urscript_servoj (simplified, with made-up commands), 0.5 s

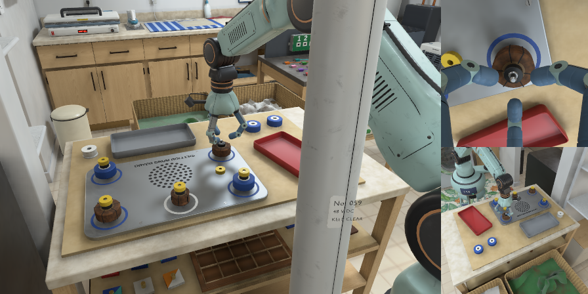R joints -28 39 73 -5 59 63, 513 285 76, -1 0 -100, 84 -54 -1, 38, tips 0 -27 132, 24 14 132, -23 14 132. Torso joints 225. Base. Camera -303 317 524, 86 -3 -50, -4 -100 0
servoj([-0.4947, 0.6816, 1.2766, -0.0907, 1.0382, 1.1028])
rq_move(186)
set_thumb([0.000, -0.027, 0.132])
set_index([0.024, 0.014, 0.132])
set_middle([-0.023, 0.014, 0.132])
set_torso([0.225])
set_base([0.000, 0.000, 0.0000])

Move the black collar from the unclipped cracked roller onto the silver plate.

servoj([-0.4956, 0.6902, 1.2828, -0.0941, 1.0197, 1.1060])
rq_move(191)
set_thumb([0.000, -0.024, 0.132])
set_index([0.022, 0.013, 0.133])
set_middle([-0.021, 0.012, 0.133])
